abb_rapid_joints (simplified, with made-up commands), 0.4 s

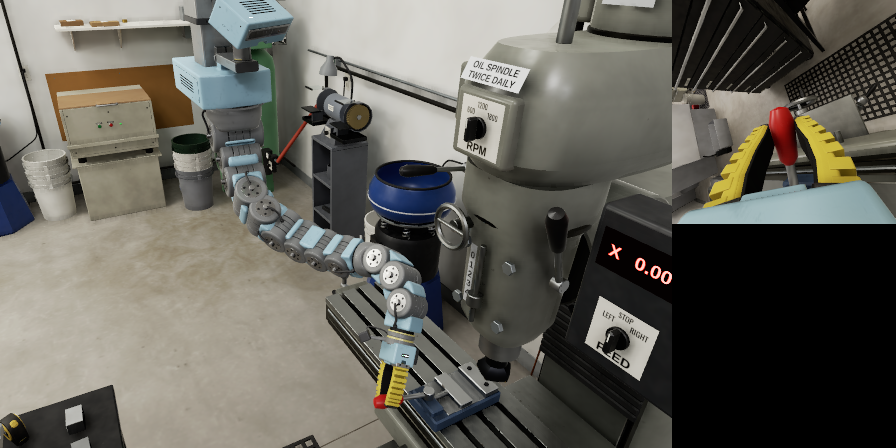R joints 6 18 -20 11 -60 -30 -59, 826 67 991, 40 -49 -77, -85 11 -52, 27. Torso joints 351. Base. Camera 1460 -429 1869, -77 44 -47, 49 87 1
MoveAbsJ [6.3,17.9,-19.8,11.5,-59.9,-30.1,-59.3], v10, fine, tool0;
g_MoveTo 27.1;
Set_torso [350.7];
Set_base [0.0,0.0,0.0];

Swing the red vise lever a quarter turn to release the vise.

MoveAbsJ [14.3,17.3,-22.5,11.5,-56.5,-26.1,-76.7], v80, fine, tool0;
g_MoveTo 12.6;
